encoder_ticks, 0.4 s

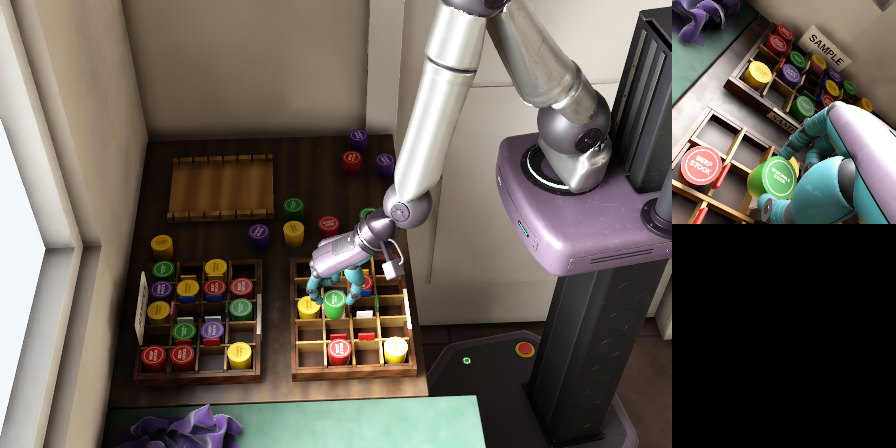R joints -3 36 14 126 53 -27 -34, 476 80 109, 0 0 -100, 98 -19 0, 22, tips 17 21 124, 15 72 125, 6 44 66, -10 41 59, -22 40 54. Torso joints 765. Base. Camera 687 1018 1287, -15 -68 -72, -98 22 0
2010,2454,2206,3487,2655,1736,1663,22,17,21,124,15,72,125,6,44,66,-10,41,59,-22,40,54,765,0,0,2048

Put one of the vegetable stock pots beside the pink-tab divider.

1994,2476,2221,3475,2668,1718,1666,7,16,26,124,16,68,124,6,44,67,-11,41,60,-21,40,53,765,0,0,2048
